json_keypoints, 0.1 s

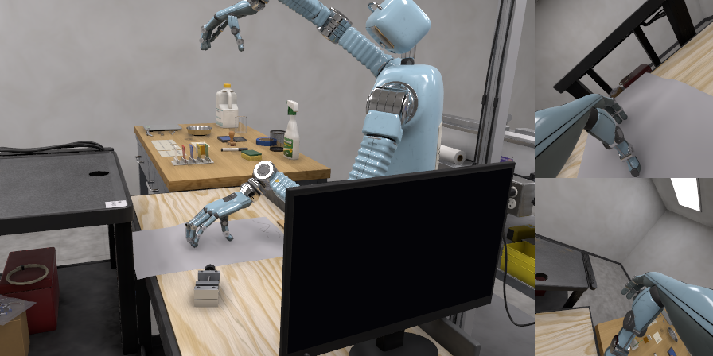R 590 62 553, 0 0 -100, 100 0 0, 108, tips 16 23 126, 25 155 127, 7 155 127, -11 156 122, -28 156 103. L 479 322 16, 0 2 -100, -70 -71 -1, 92, tips 16 -35 127, 25 -143 127, 7 -144 127, -11 -144 122, -28 -147 106. Camera -170 1415 562, 39 -88 -27, -91 -41 3
{"right": {"points": [590.5, 61.7, 673.4, 526.5, 61.7, 553.4, 654.5, 61.7, 553.4], "thumb": [16.1, 22.8, 126.3], "index": [24.9, 155.2, 127.3], "middle": [6.5, 155.1, 127.3], "ring": [-11.4, 155.8, 122.5], "little": [-28.0, 155.9, 103.0]}, "left": {"points": [478.7, 320.4, 135.6, 439.6, 282.1, 14.9, 518.4, 362.3, 16.3], "thumb": [16.4, -34.7, 126.7], "index": [24.7, -143.3, 127.3], "middle": [6.7, -144.0, 127.3], "ring": [-11.5, -144.4, 122.0], "little": [-27.6, -147.3, 106.0]}}

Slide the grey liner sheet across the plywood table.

{"right": {"points": [590.9, 62.3, 673.2, 526.8, 62.2, 553.2, 654.8, 62.2, 553.2]}, "left": {"points": [477.1, 320.6, 134.3, 437.4, 282.3, 13.7, 516.4, 362.7, 14.8], "thumb": [16.2, -34.4, 126.7], "index": [24.7, -143.1, 127.4], "middle": [6.4, -143.9, 128.3], "ring": [-11.4, -144.6, 122.0], "little": [-27.6, -147.3, 106.1]}}
